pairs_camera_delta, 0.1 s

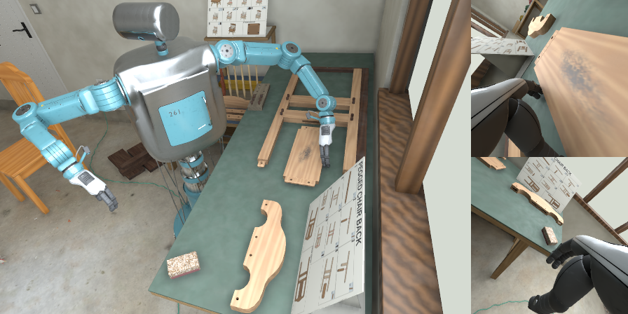R -446 156 1028, 13 75 65, 82 29 -49, 64, tips 15 7 124, 21 86 125, 5 86 125. L 400 -9 1298, 32 76 57, 29 -65 70, 96, tips 14 27 114, 20 -122 115, 4 -122 116. Base. Camera 896, -13 -75 -65

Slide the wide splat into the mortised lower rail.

R: position x=+0 y=+0 z=+0 grip=+1 thumb thumb_x=-1 thumb_y=+0 thumb_z=+0 index index_x=+0 index_y=+0 index_z=+0 middle middle_x=+0 middle_y=+1 middle_z=+0 | L: position x=-2 y=+0 z=+1 rotation rx=+0.1 ry=+0.1 rz=+0.2 thumb thumb_x=+3 thumb_y=+0 thumb_z=-1 index index_x=+1 index_y=+1 index_z=+0 middle middle_x=+0 middle_y=+0 middle_z=+0 | base forward=+0 left=+0 turn_left=+0.0
